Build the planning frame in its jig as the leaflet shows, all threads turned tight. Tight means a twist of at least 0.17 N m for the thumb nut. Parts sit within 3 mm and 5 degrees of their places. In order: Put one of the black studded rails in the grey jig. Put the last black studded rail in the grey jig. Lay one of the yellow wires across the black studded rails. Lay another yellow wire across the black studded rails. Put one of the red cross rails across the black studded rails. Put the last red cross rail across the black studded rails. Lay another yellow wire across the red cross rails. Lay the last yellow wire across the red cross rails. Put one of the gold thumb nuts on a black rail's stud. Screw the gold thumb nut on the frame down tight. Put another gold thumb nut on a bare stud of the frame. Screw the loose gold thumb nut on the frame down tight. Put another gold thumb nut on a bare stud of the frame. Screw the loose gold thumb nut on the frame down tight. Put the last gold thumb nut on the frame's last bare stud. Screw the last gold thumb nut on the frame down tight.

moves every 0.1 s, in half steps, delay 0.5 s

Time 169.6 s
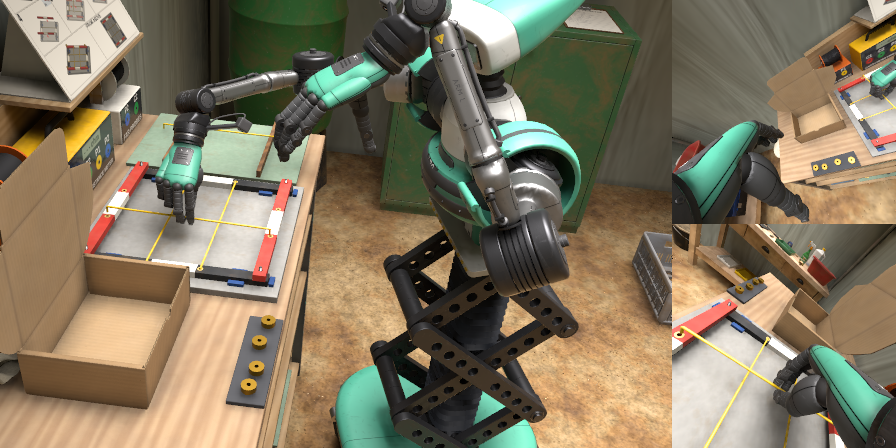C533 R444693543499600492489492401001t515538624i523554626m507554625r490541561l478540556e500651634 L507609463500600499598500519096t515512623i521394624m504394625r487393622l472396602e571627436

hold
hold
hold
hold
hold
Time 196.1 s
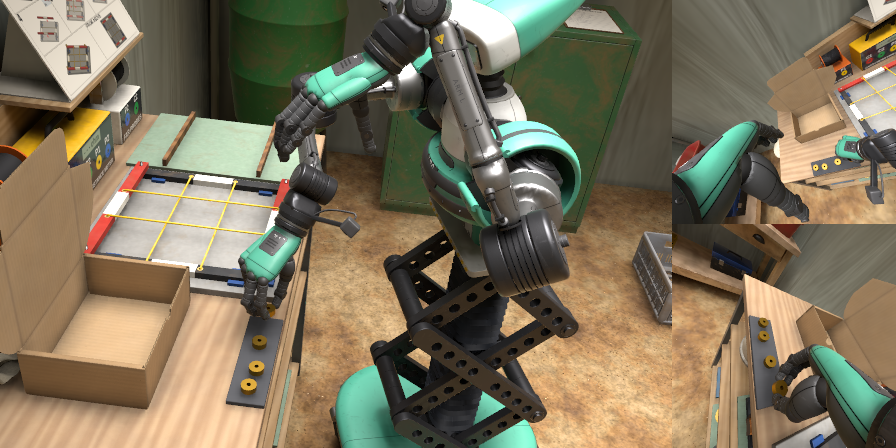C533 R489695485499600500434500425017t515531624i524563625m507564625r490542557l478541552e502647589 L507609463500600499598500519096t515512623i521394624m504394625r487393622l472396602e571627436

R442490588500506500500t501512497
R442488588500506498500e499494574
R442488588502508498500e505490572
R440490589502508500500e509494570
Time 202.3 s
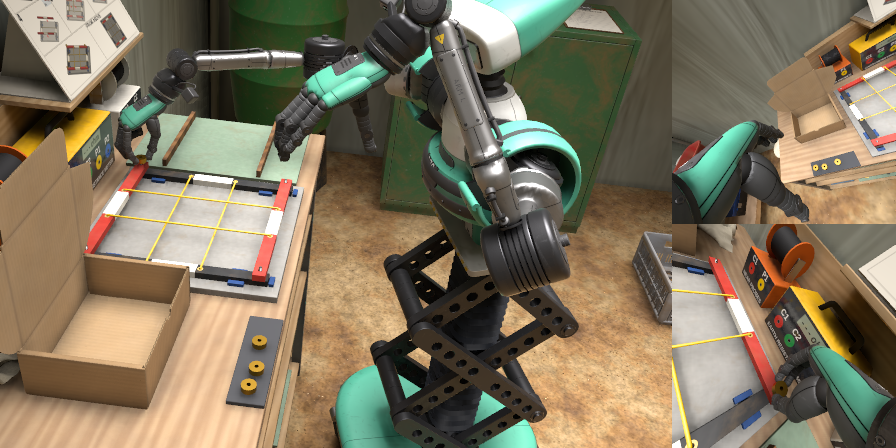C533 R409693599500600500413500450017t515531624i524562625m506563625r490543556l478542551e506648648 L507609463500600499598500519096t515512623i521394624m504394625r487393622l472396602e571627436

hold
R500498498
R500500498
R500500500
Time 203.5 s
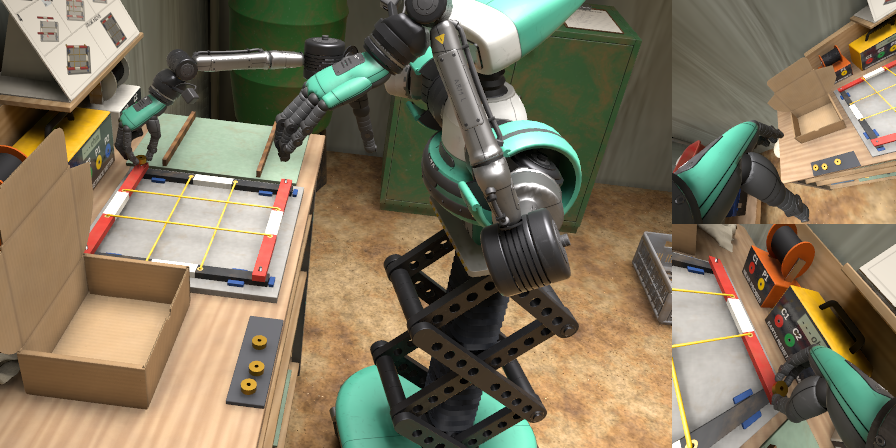C533 R409694599499600500413499450016t515531624i524562625m506563625r490543556l478542551e506648648 L507609463500600499598500519096t515512623i521394624m504394625r487393622l472396602e571627436

R498500502500574500500e498498498
R498500502500592500500
R498500500500604500500
R498500500500608500500
R498500500500608500500
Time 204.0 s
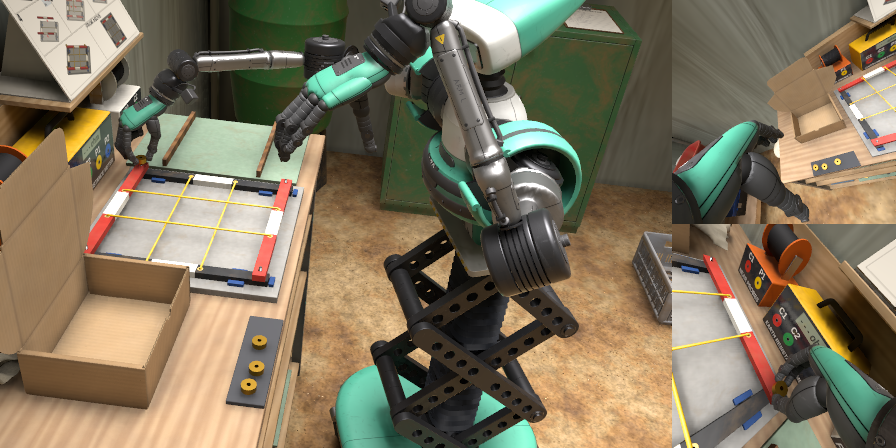C533 R409693599499600500411499455017t515531624i524562625m506563625r490543556l478542551e506648648 L507609463500600499598500519096t515512623i521394624m504394625r487393622l472396602e571627436

R498498500502600500500
R498498500502586500500e478488393
R498500502502576500500t503513496i498496499
R500498502500554500500
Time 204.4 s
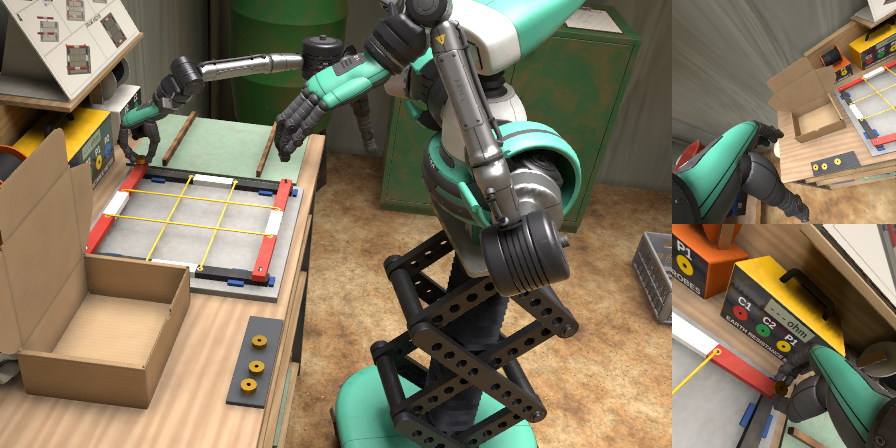C533 R409694599500600499402500518017t515531624i524562625m506563625r490543556l478542551e504647644 L507609463500600499598500519096t515512623i521394624m504394625r487393622l472396602e571627436

R500498502500526500500
hold
hold
hold
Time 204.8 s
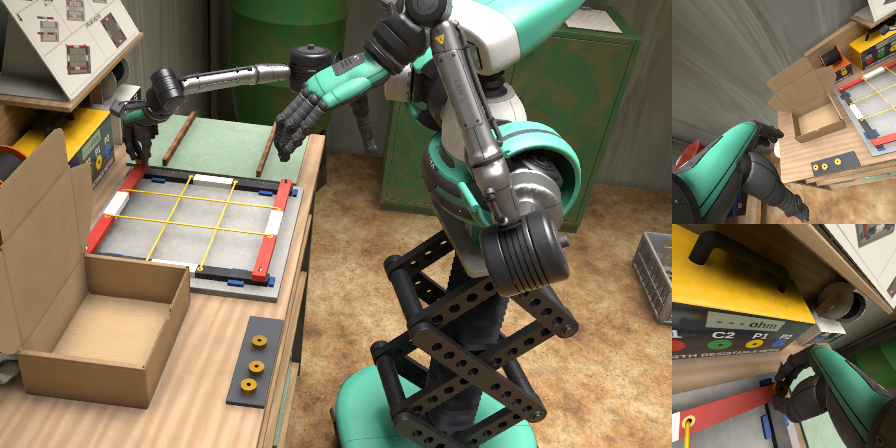C533 R408694599499600499438500579016t515531624i524561625m506563625r490543556l478542551e498646625 L507609463500600499598500519096t515512623i521394624m504394625r487393622l472396602e571627436

hold
hold
hold
hold
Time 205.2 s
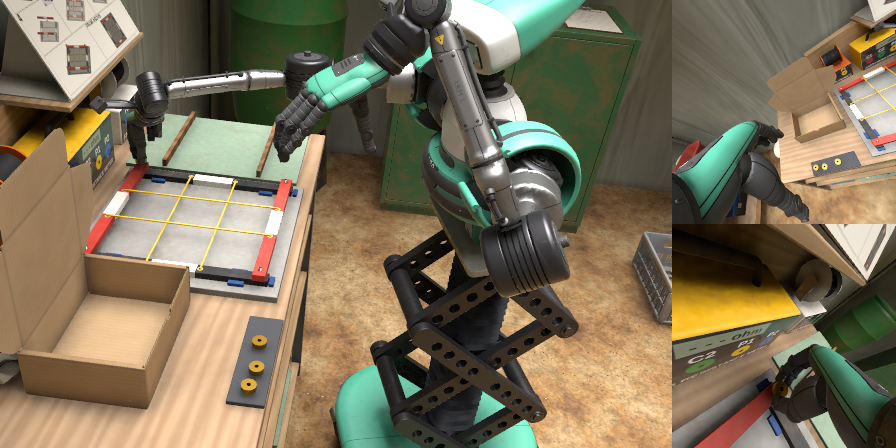C533 R408694599499600500460500592017t515531624i523562625m506563625r490543556l478542551e497645612 L507609463500600499598500519096t515512623i521394624m504394625r487393622l472396602e571627436

R500500500500498500500t501507498i500498499m500497499
R500500500500494500500t500501500i500499500m500499500
R500500500500492498500t500499500i500501500m500501500
R500500502500490498500t500499500i500502500m500502500
R500500500500478500500t500499500i500503500m500503500
R502500500500464500500t500498500i500503500m500503500
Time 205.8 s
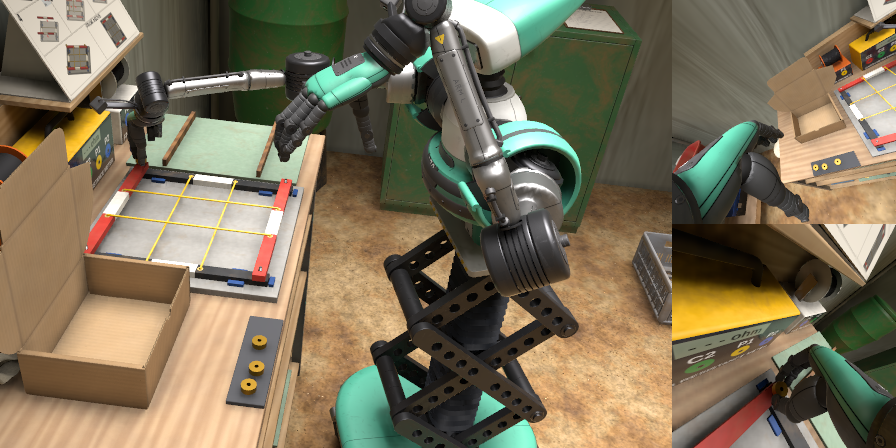C533 R408694599499600500460500592017t516531624i523562625m506563625r490543556l478542551e497645612 L507609463500600499598500519096t515512623i521394624m504394625r487393622l472396602e571627436

R502500502498436500500t500496500i500505500m500504500r500498502l500499501
R502500504498408500500r500498506l501498505
R502500504500394500500r500500505l500499503e530504610
R502498500500392500500r500500503l501499506
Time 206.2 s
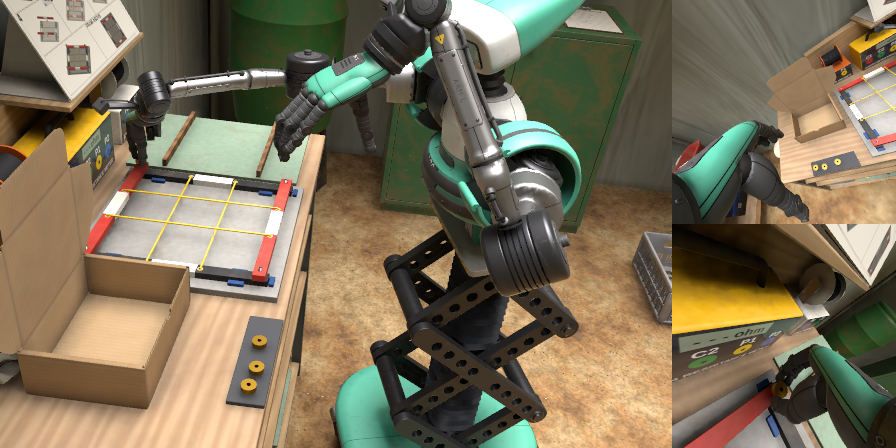C533 R408694599500600500453500589021t516528625i523563625m506565625r490543556l478542551e497645614 L507609463500600499598500519096t515512623i521394624m504394625r487393622l472396602e571627436

R502498498498394498500i500501500r500500502
R502500500498398498500r500500502
R500498502498402500500r500500502
R498498502498408502500r500500502l500499501
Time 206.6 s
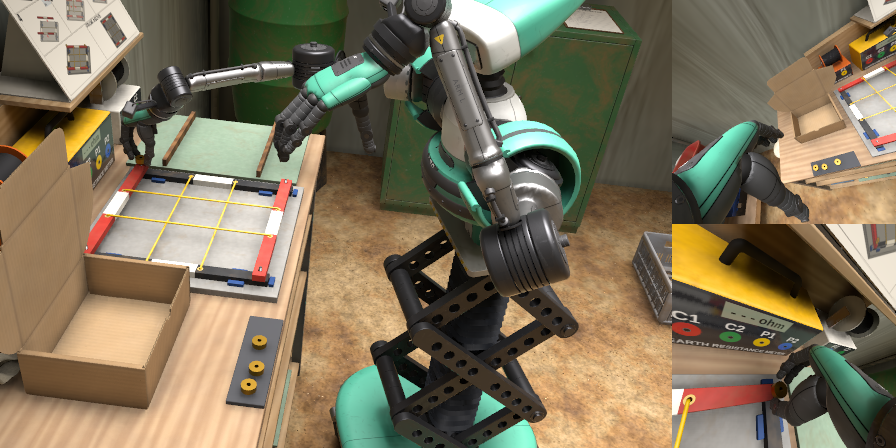C533 R408694599500600500415500552029t515524625i523568625m506569625r490541560l478540554e500647633 L507609463500600499598500519096t515512623i521394624m504394625r487393622l472396602e571627436

R498498500498412502500r500500502
R498500498498418500500r500500502
R498500500498424500500
R500500500498446500500r500499501
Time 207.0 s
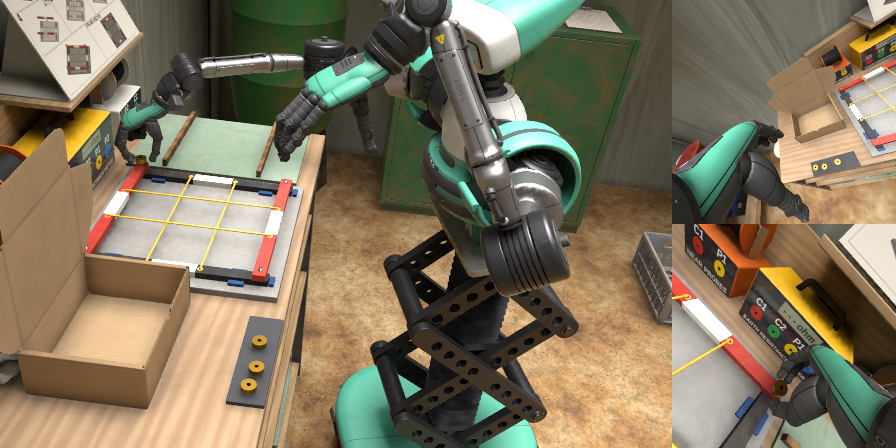C533 R409694599501600501403501477030t515524625i523569625m506569625r490541563l479540558e506649647 L507609463500600499598500519096t515512623i521394624m504394625r487393622l472396602e571627436

R502500498500476500500
hold
R500498502
R500498502
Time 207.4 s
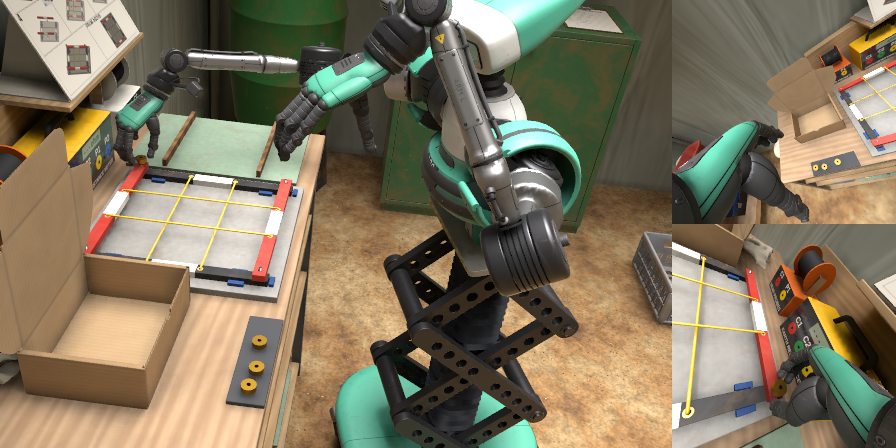C533 R409694600500600500435500424030t515524625i523569625m506569625r490541565l479539559e504651643 L507609463500600499598500519096t515512623i521394624m504394625r487393622l472396602e571627436

Rt500502500
Rt500506500i500496500m500496500
R500500500500504500500
R500500500500510500500t499505500i500496500m500496500
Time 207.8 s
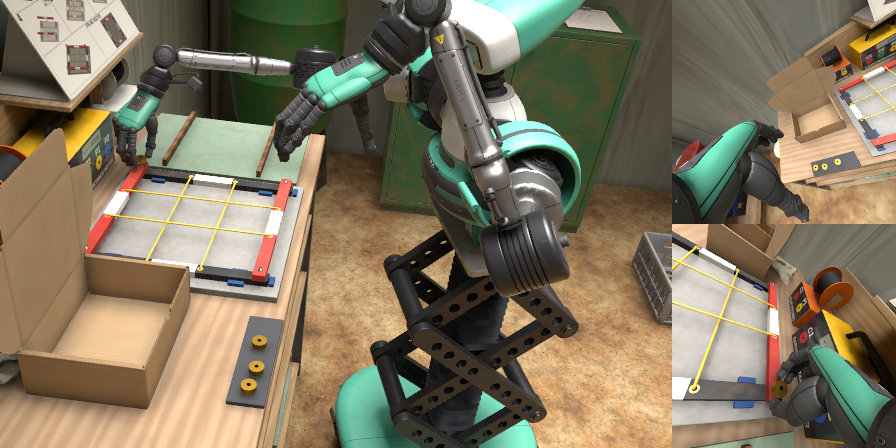C533 R409694599500600499449499414030t515524625i523569625m506569625r490540566l479539559e501650635 L507609463500600499598500519096t515512623i521394624m504394625r487393622l472396602e571627436

R500500500500516500500i500496500m500496500
R500500500500538500500t500505498i500498499m500498499e517500547
R500500502500568500500t502518494i499493498m500494497r500501498l500501498
R502500500500584500500t503526489i498489496m500490495r500500497l501500497
R502498498500590500500t504526490i498487496m499490496r500500497l501501497
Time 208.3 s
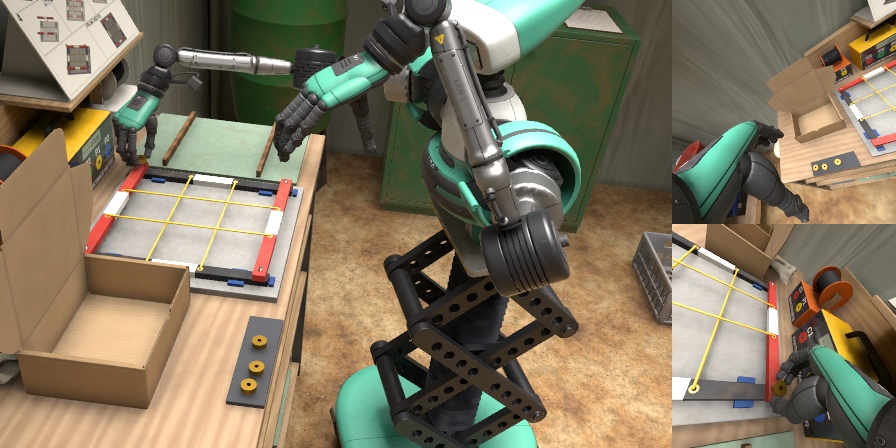C533 R409694599500600500448499414023t516529625i523567625m506566625r490540566l479539559e501650635 L507609463500600499598500519096t515512623i521394624m504394625r487393622l472396602e571627436

R500498496500590500500t505527489i498485495m499489495r500500497l501501497e506510506
R500498496500598502500i498484495m499488495r500500497
R498498498500608500500t505526489i498485495m500490496r500500497l500500498
R498498498500612500500t506524491i498487496m500491497r500500497l500500498
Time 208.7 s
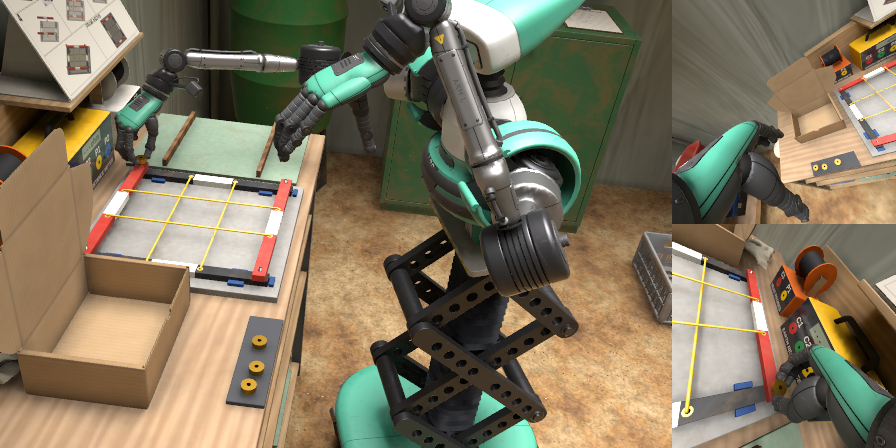C533 R408694600500600500425500433017t514532624i524565625m506562624r490540565l478539559e504650644 L507609463500600499598500519096t515512623i521394624m504394625r487393622l472396602e571627436

R498498498500614500500t506522492i498489497m500493498l500500498
R496498498500604500500t506520493i499491497m500495498r500501497l500501498
R496498498502588500500t506517495i499493498m500496498l500501498
R496498498502576500500t506514496i499495498m500498499
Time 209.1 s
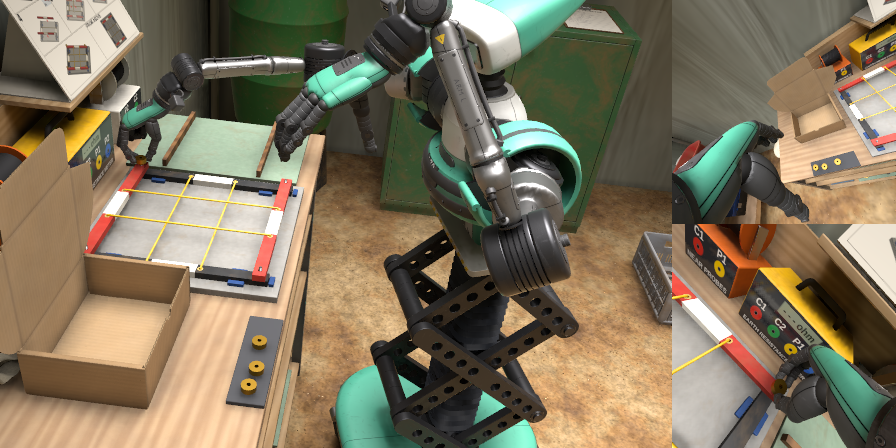C533 R409694600500600500400500496014t513533623i524564625m505561623r490540561l479540555e506651647 L507609463500600499598500519096t515512623i521394624m504394625r487393622l472396602e571627436

R498498500500554500500t507511497i499497499m500499499r499501499l500501499
R500498500500526500500t507510498i499498500
Rt507511497i500497499r499501499
Rt507514496i499495498m500497499r500502499
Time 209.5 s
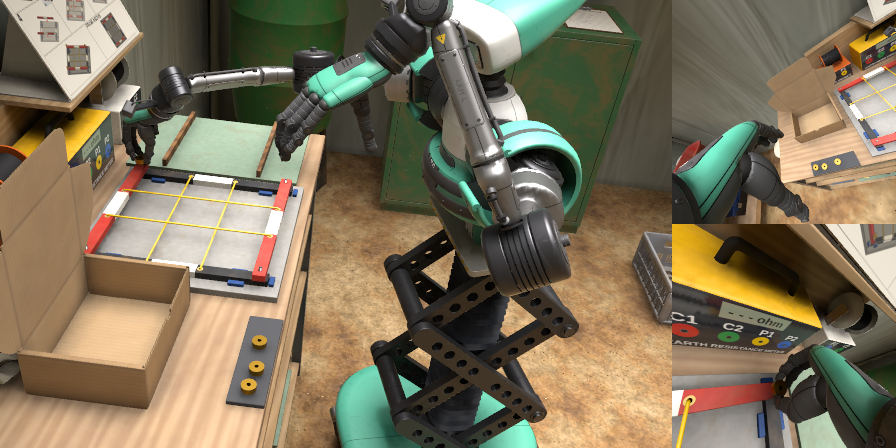C533 R409694599499600499428500569015t512532624i523563625m506560624r490540558l479540553e499650630 L508609463500600499598500519096t515512623i521394624m504394625r487393622l472396602e571627436

R500500500500500500500
Ri499495499
hold
hold
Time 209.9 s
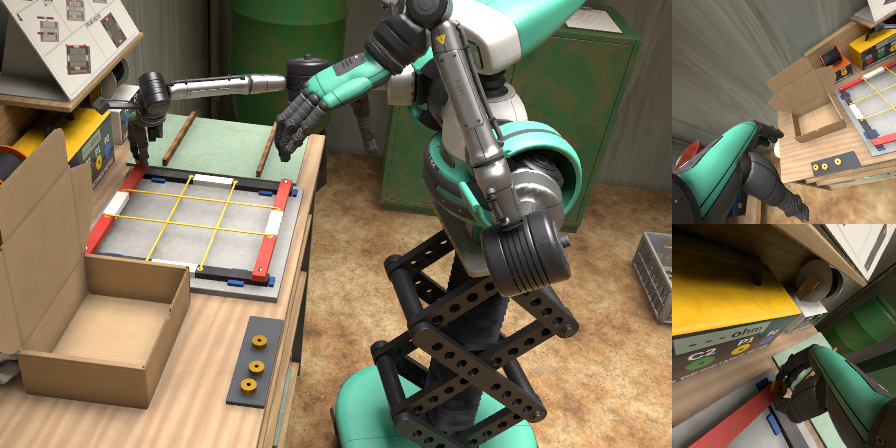C533 R409694599499600500459500591016t513531624i523563625m506561624r490542556l478542551e497648613 L507609463500600499598500519096t515512623i521394624m504394625r487393622l472396602e571627436

hold
R498500502498498498500t504508498i500497499m500499499
R496498502498496496500t500501500i500499500m500499500
R498498500500494496500t500499500i500501500m500501500
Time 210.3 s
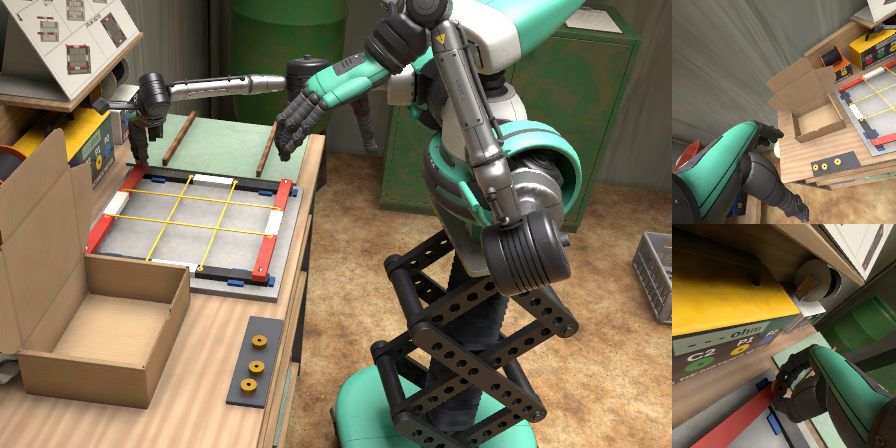C533 R409694599498600500460499591016t513531624i523563625m506561624r490543556l478542551e497648613 L507609463500600499598500519096t515512623i521394624m504394625r487393622l472396602e571627436

R500500500500490498500t501499500i500502500m500502500
R500502500500480498500t501499500i500503500m500503500
R500500500498464498500t501498500i500504500m500503500
R502500502498436500500t501495500i500504500m500505501r500499502l500499501
R502500502500408500500t501496500m500505501r500498506l501498505
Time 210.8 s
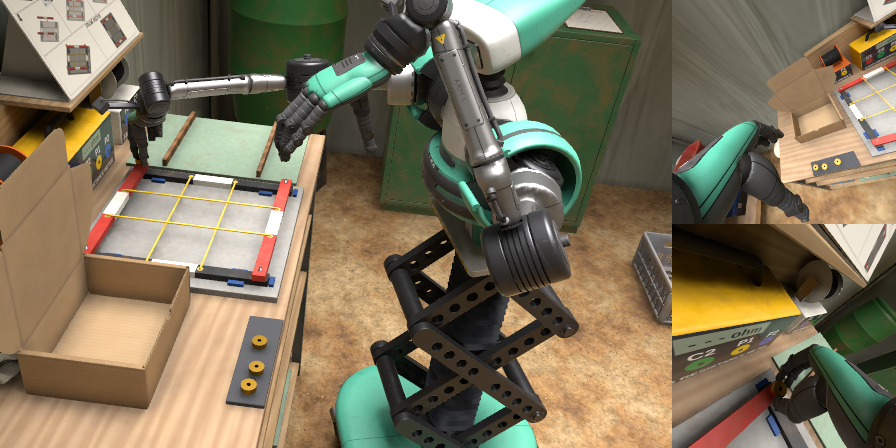C533 R409694599499600500458500591018t513529625i523563625m506561624r490543556l478542551e497648614 L507609463500600499598500519096t515512623i521394624m504394625r487393622l472396602e571627436

R504502502500392498500t501498500r500499504l500499504e530510608
R502500502498388498500r500497504l501498504
R502498502498390500500m501501500r500498504l501498503
R500498500498394500500l501499503
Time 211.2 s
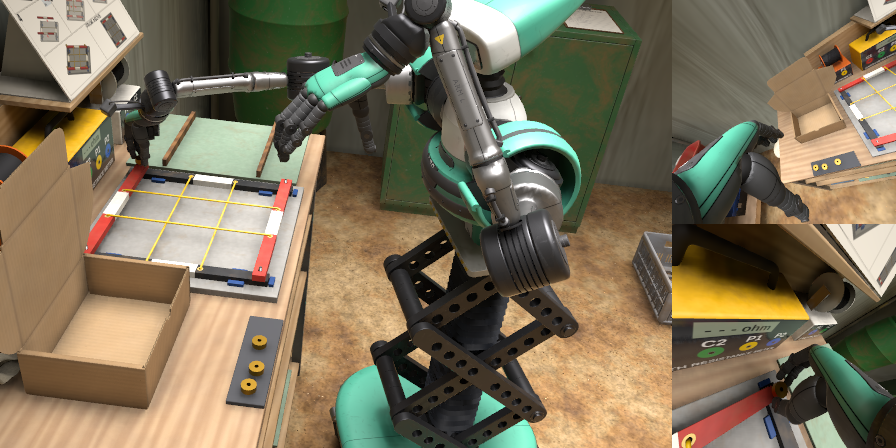C533 R408694599500600500439500579024t513527625i523567625m506565624r490543556l478542551e498649620 L507609463500600499598500519096t515512623i521394624m504394625r487393622l472396602e571627436

R500500500498400500500
R498500502498404500500i501500500r500500502l500500501
R498498502498412500500l500500501
R498498500498430500500l500500501
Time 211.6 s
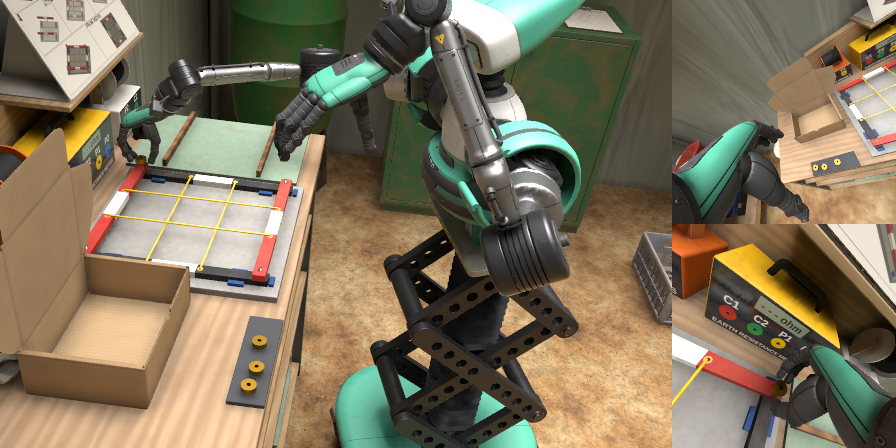C533 R409694599500600500401500513030t514524625i523569625m506569625r490540561l478539556e504652642 L507609463500600499598500519096t515512623i521394624m504394625r487393622l472396602e571627436

R500498500498444500500r500501501
R500500500500450500500
R500500500500452500500
R500498498500466500500
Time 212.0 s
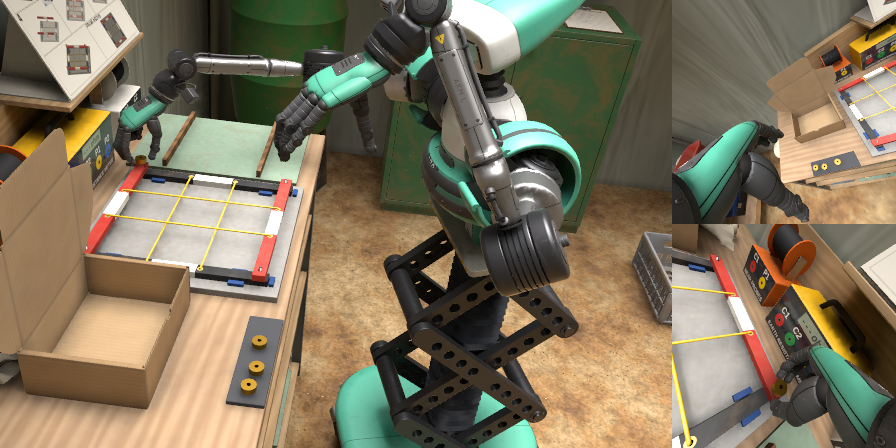C533 R409694600500600501418500443030t514524625i524569625m507570625r490540565l479539558e506654646 L507609463500600499598500519096t515512623i521394624m504394625r487393622l472396602e571627436

hold
R502500502
hold
R500500502500500500500
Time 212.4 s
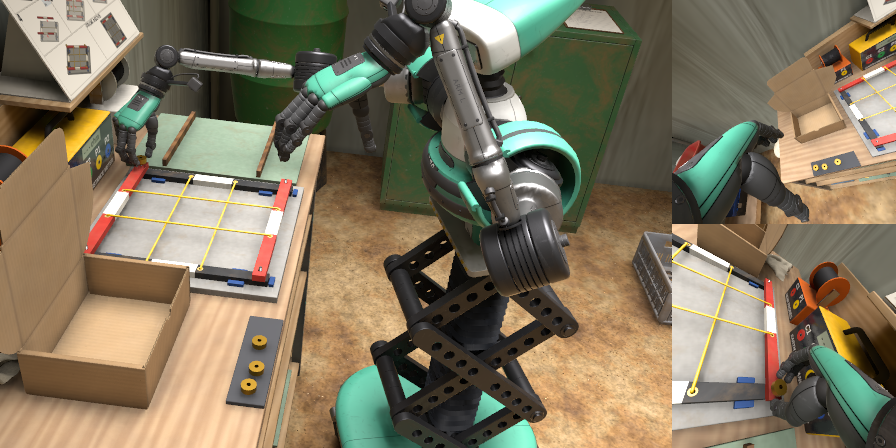C533 R409694600500600500449500414030t514524625i524569625m507570625r490540566l479539559e501652636 L507609463500600499598500519096t515512623i521394624m504394625r487393622l472396602e571627436

hold
hold
R500500498t501502500
R502502496500504502500t501506500i500496500m500496500
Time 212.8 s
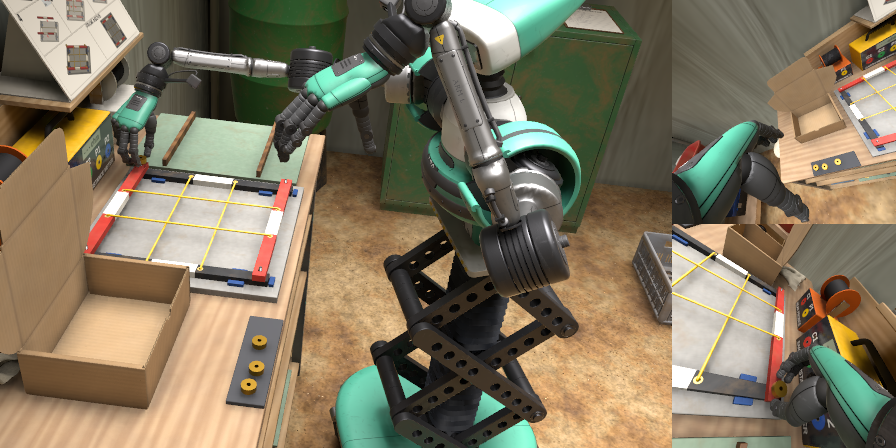C533 R409694599500600500459499409030t514524625i524569625m507570625r490540566l479539559e499648627 L507609463500600499598500519096t515512623i521394624m504394625r487393622l472396602e571627436

R502502498500510502500
R500500502500520500500t500502500i500495500m500496500
R500498500500542500500t500499499i500496500m500495500e521516563
R502500498500564500500t500505499i499499500m500499500
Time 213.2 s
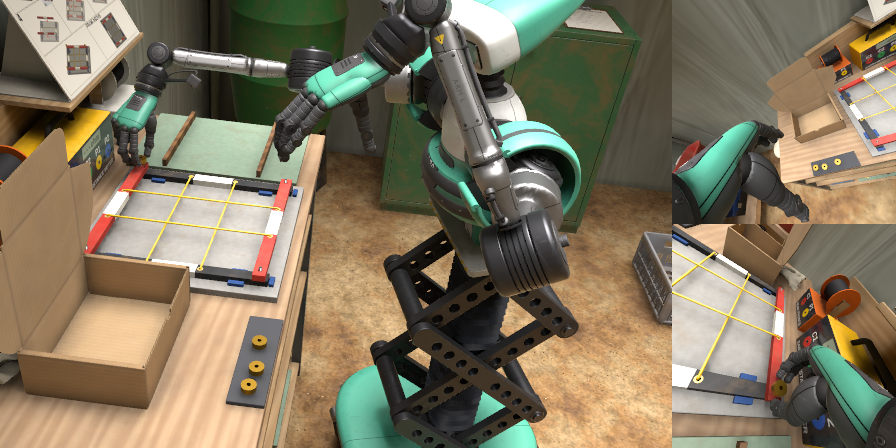C533 R409694599500600499459499409030t514524625i524569625m507570625r490540566l479539559e499648627 L507609463500600499598500519096t515512623i521394624m504394625r487393622l472396602e571627436

R504502500500576500500t501518495i499494498m499494498r500500498l500501499
R502500498498586500500t503530489i498488495m499489494r500500497l501500497
R500498498498592500500t504531487i498485495m499485493r500500497l501501497e512508523
R500498496498596502500t505529488r500500497
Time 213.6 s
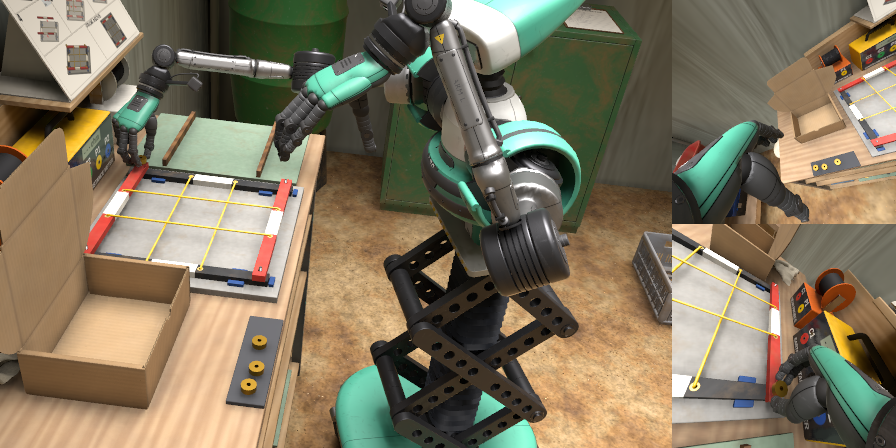C533 R408694599499600500448499415022t515527625i524564625m507565625r490540566l479539559e500651633 L507609463500600499598500519096t515512623i521394624m504394625r487393622l472396602e571627436

R500498498500600502500t505527489i497487495m500487494r500500497l501500498
R498498498500600500500t505524491i497488496m500488495r500500497l500500498
R498498498500600500500t504521492i498490496m500490496r500500497l500500498
R500498498500600500500t504519493i498492497m499492497r500500497l500500498
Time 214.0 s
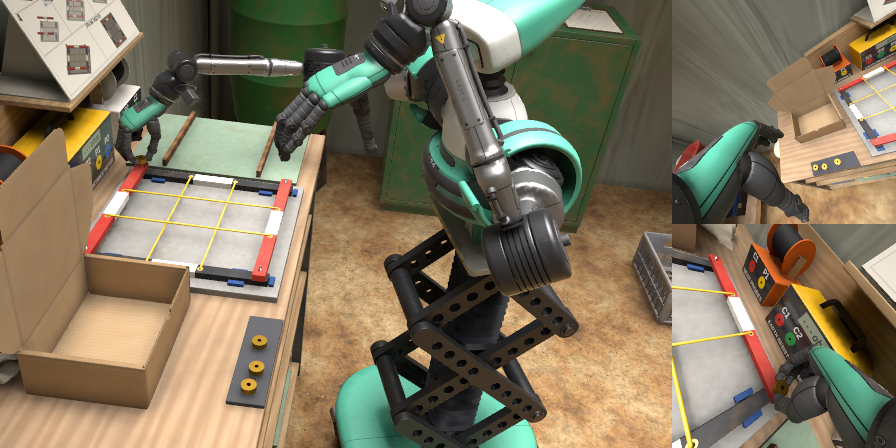C533 R409694599500600500409500458015t514533623i524562625m506563624r490540564l479539557e506653646 L507609463500600499598500519096t515512623i521394624m504394625r487393622l472396602e571627436

R500498498500596500500t504517494m500493497l500501498e471482402
R500498498500588500500t504516495i498493498r500501498l500501498
R500496498500580498500
R502496498500556498500i499492498r499501499l500501499
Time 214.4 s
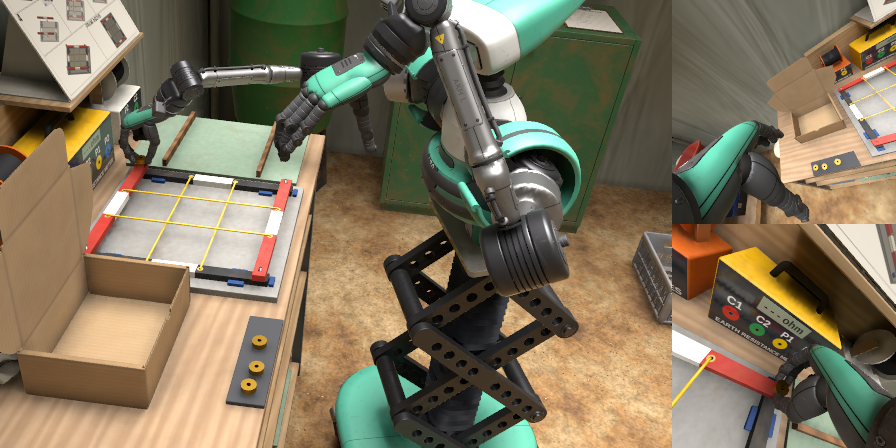C533 R409694599499600500404499529015t514532624i524562625m506563624r490540560l479540555e504654643 L507609463500600499598500519096t515512623i521394624m504394625r487393622l472396602e571627436

Rr499501499
R502498500
hold
Rt504515495r500501499
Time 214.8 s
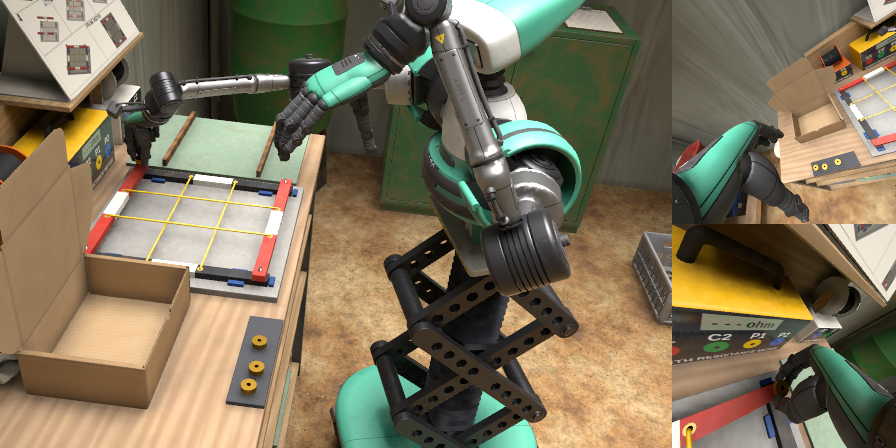C533 R409694599498600500444499583016t514532624i523562625m506563624r490541558l479541552e499652624 L507609463500600499598500519096t515512623i521394624m504394625r487393622l472396602e571626436

hold
hold
R502498500500502500500
Rt504517495i498491497m499492497
